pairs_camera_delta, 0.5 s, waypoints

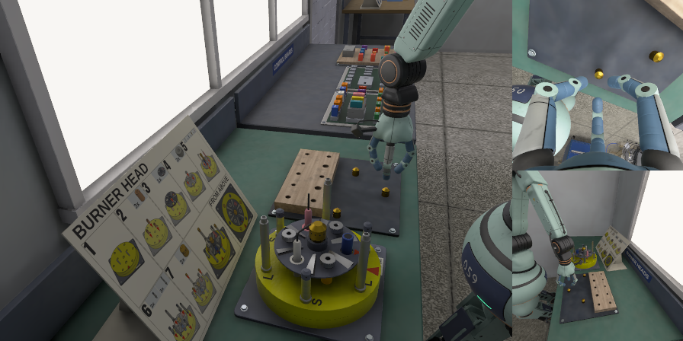R 327 -3 967, 5 86 51, 38 -48 79, 35, tips 0 -26 146, 22 13 147, -22 13 146. Base. Camera 1448, -5 -86 -51

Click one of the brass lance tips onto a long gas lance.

position x=+7 y=+52 z=+35 rotation rx=+0.7 ry=-0.1 rz=+0.0 grip=-1 thumb thumb_x=+0 thumb_y=+0 thumb_z=-1 index index_x=+0 index_y=+0 index_z=+0 middle middle_x=+0 middle_y=+0 middle_z=+0
